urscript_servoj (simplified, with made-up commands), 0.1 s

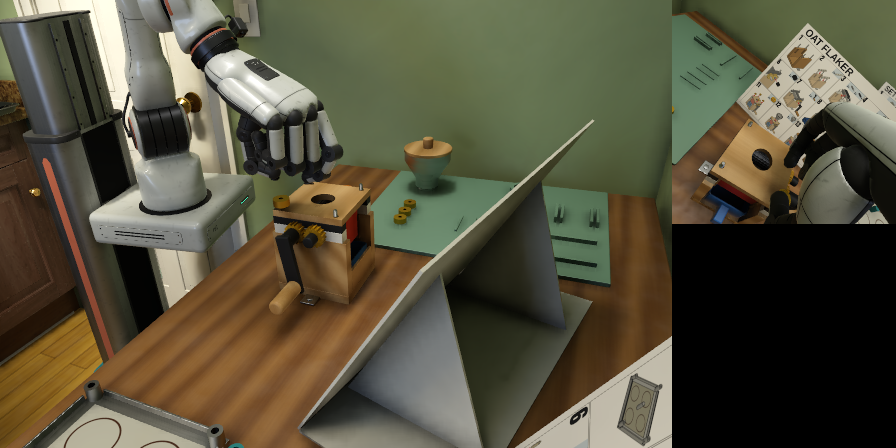R joints 48 0 104 15 57 -68, 499 -331 177, 0 0 -100, 99 -15 0, 20, tips 24 38 155, 24 95 156, 9 62 105, -14 57 93, -30 56 83. Torso joints 409. Base. Camera 763 -973 463, -26 85 -46, 96 27 -6
servoj([0.8296, 0.0075, 1.8169, 0.2563, 1.0008, -1.1954])
rq_move(218)
set_thumb([0.024, 0.038, 0.155])
set_index([0.024, 0.095, 0.156])
set_middle([0.009, 0.062, 0.105])
set_ring([-0.014, 0.057, 0.093])
set_little([-0.030, 0.056, 0.083])
set_torso([0.409])
set_base([0.000, 0.000, 0.0000])

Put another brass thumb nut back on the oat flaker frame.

servoj([0.7282, -0.0377, 1.8594, 0.2169, 0.9501, -1.0615])
rq_move(219)
set_middle([0.009, 0.062, 0.106])
set_little([-0.029, 0.055, 0.084])
set_base([0.000, 0.000, -0.0004])
